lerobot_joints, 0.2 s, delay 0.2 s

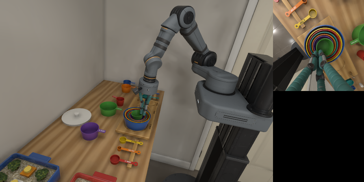R joints 58 -96 39 119 -10 23 116, 416 70 104, 5 0 -100, 98 18 5, 5. Torso joints 903. Base. Camera 315 812 608, 18 -88 -45, -97 -24 9
{"j1.pos": 58.1, "j2.pos": -96.0, "j3.pos": 39.0, "j4.pos": 118.7, "j5.pos": -10.5, "j6.pos": 23.4, "j7.pos": 116.2, "grip.pos": 4, "t1.pos": 903.4, "forward.pos": 0.0, "left.pos": 0.0, "turn_left.pos": 0.0}

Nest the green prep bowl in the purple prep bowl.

{"j1.pos": 58.6, "j2.pos": -96.6, "j3.pos": 41.0, "j4.pos": 118.6, "j5.pos": -10.4, "j6.pos": 21.0, "j7.pos": 117.4, "grip.pos": 0, "t1.pos": 903.4, "forward.pos": -0.1, "left.pos": 0.0, "turn_left.pos": 0.0}
